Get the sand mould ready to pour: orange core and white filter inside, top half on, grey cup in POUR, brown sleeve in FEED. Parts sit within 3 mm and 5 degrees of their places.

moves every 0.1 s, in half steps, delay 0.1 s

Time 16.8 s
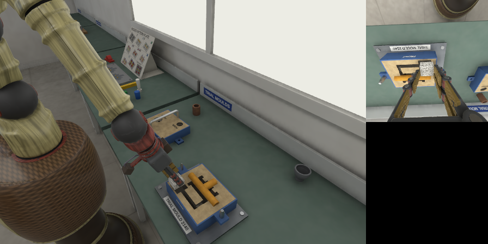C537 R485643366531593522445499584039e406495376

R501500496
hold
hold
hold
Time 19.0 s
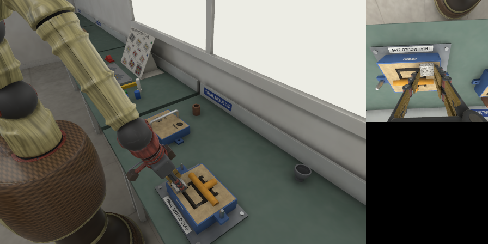C537 R487649366531593521445499584039e411499374

hold
hold
hold
hold
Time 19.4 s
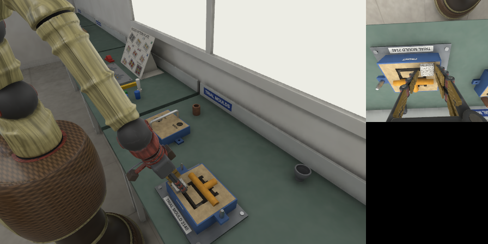C537 R487649366531593521445499584049e411499374

hold
R497478503
R496462509502504500500
R494456527511518507500
R491464549519534515480
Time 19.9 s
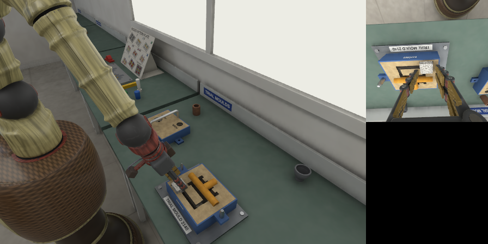C537 R487645366531593521446498584049e408496375

R492474562524548522500
R491480564527556525500
R492482562527558527500
R489484563526558529500
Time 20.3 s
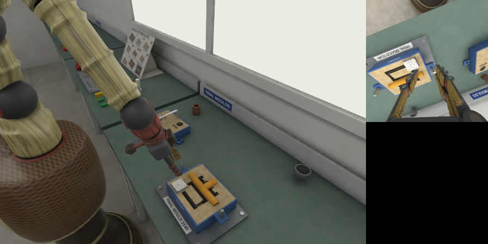C537 R485640378525593526478479595047e408492380

R487486563524558530500
R489486563522558530500
R489488565519558531500
R489488565519558533500
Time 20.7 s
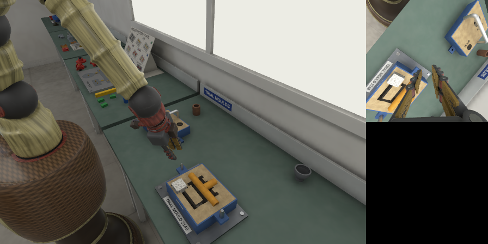C537 R483637392517593532525464590029e409490384

R489490563517558535500
R489492563514558536500
R489492563512556536500
R489492563510556537500
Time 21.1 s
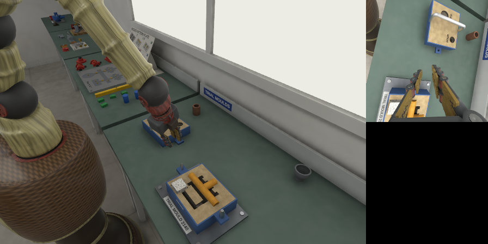C537 R481635406508593537568468566029e412489389

R489490565508558537500
R487492565505558538500
R487494563503558538500
R489494563501558539500
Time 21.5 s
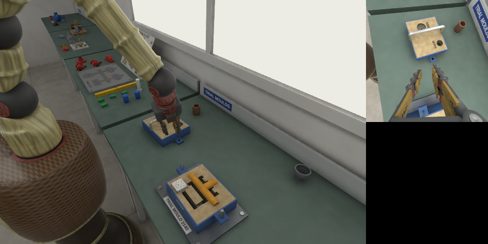C537 R479634419498592539595489530029e415489394

R489496563499556539500
R489496563497556540500
R487498563495556540500
R487496563493556539500
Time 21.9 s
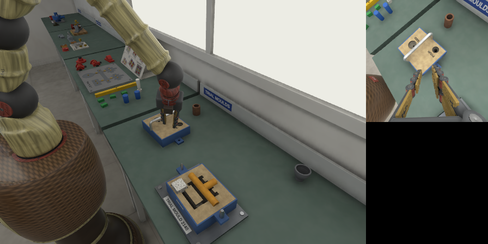C537 R477634433487591540598519489029e419491400

R487498565489556538500
R489500563487554538500
R489504557487550536500
R489506549489542530500
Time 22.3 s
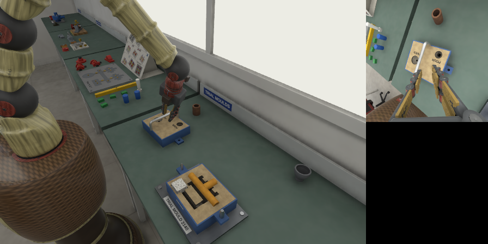C537 R475635447477589539576541450029e423493407

R490506541491530521500
R490510533495520513500
R493506519
hold
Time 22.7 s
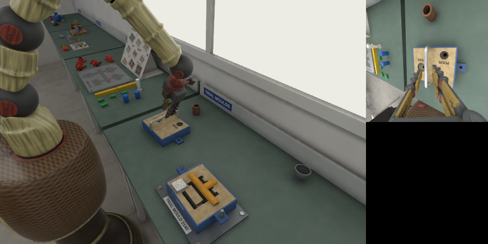C537 R473637456471588538554548431029e427497412

R496496499500500500500
hold
R498498500
R498498500
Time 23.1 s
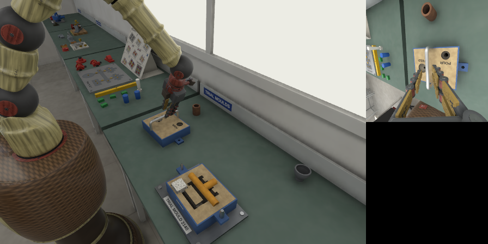C537 R473637456471588538553548430029e427497413

R490502498
R482506498498500500500
R481518504
R485528513
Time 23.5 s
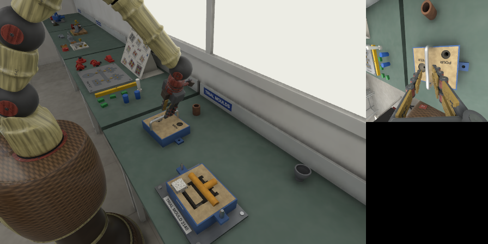C537 R471639456471588538553548430029e427497413

R484538517
R486540517
R486530515
R489520510500502500471
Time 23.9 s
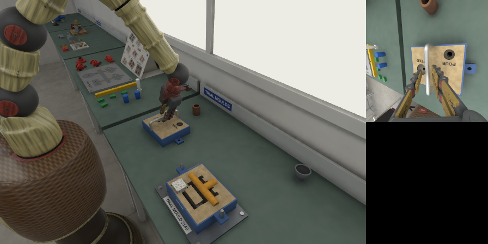C537 R469647459471588537553548430029e430501416

R491510504
R493504503
R496500501
hold
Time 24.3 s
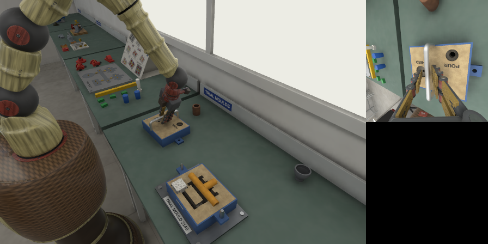C537 R467650461471588538552548429025e431502417

hold
hold
hold
hold
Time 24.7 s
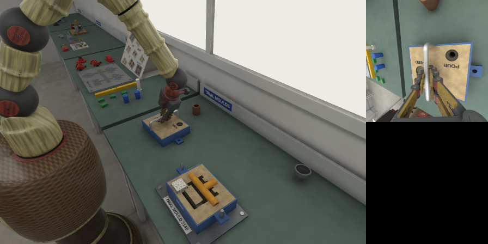C537 R467650461471588538553548429011e432502417

R498484501
R499472498500498500500
R502452490500488500500
R507436479500476498500
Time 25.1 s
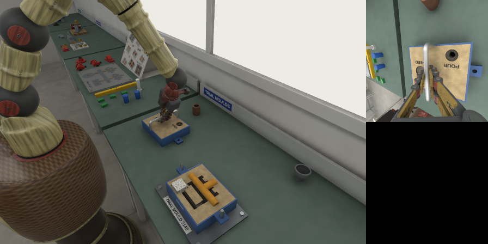C537 R467650461470588537553548430011e431502417

R512432466502462499500
R517422453502452499500
R524428442502442499500
R526436434501438496500
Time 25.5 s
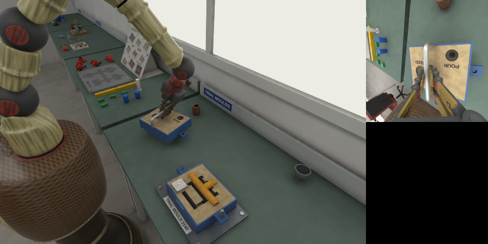C537 R469639454461588528569548446011e429499415

R523450429500436498500
R525452428500436498500
R526456424502434500500
R526458422502434500500
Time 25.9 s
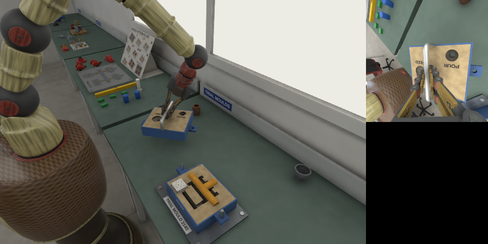C537 R474630440453588508586548484011e430499414

R527462420500436498500
R529462420500436498500
R528464422500434498500
R528466422500434500500
